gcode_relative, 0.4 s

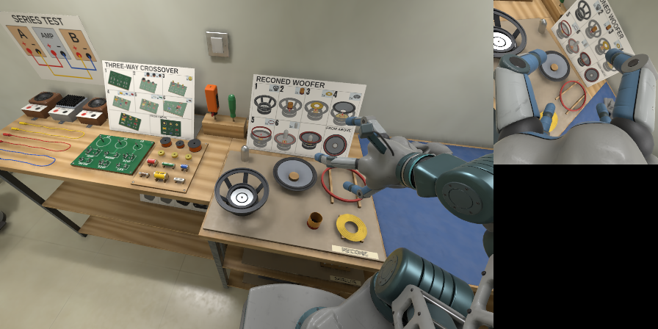R 415 -3 287, 75 30 -59, 34 -94 -5, 135, tips 0 -76 157, 78 0 157, 0 78 157, -78 0 157. Base. Camera 17 177 655, 66 12 -75, 18 -98 0

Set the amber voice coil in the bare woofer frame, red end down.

G91 G1 X-17.4 Y9.0 Z-65.6 A-1.0 B15.1 C3.0 S98.8
M100 (thumb) 0.0 15.5 0.5
M100 (index) -14.5 0.0 0.5
M100 (middle) 0.0 -14.5 0.5
M100 (ring) 14.5 0.0 0.5
